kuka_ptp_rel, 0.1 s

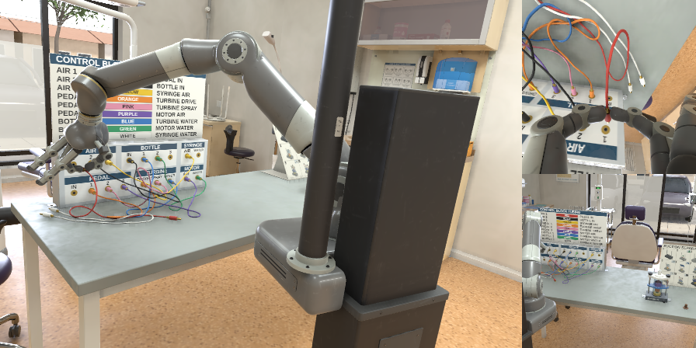R joints -37 43 19 70 -51 61 -62, 619 525 982, 42 10 -90, -36 93 -7, 5, tips 0 -17 158, 30 123 159, 0 12 160, -30 126 156. Torso joints 692. Base. Camera -573 540 1283, 87 -44 -24, -43 -90 10

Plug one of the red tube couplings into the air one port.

PTP_REL {A1 -0.23, A2 0.94, A3 -0.22, A4 -1.85, A5 -0.02, A6 1.45, A7 -0.63}
GRIP(0.0)
